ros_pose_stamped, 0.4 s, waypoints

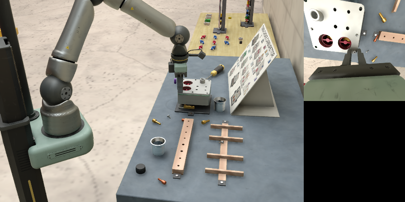R 517 -87 101, 0 0 -100, -43 -90 0, 18. Base. Camera -150 -1234 746, 37 80 -47, 90 -44 -4
pose: {position: {x: 0.5165, y: -0.0873, z: 0.1014}, orientation: {x: 0.975, y: -0.222, z: 0.001, w: 0.000}}
gripper: {position: 0.0183}
base: {forward: 0.0000, left: 0.0000, turn_left: 0.000}

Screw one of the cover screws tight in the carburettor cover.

pose: {position: {x: 0.5160, y: -0.0871, z: 0.1012}, orientation: {x: 0.992, y: 0.125, z: 0.001, w: 0.000}}
base: {forward: -0.0001, left: -0.0002, turn_left: 0.000}
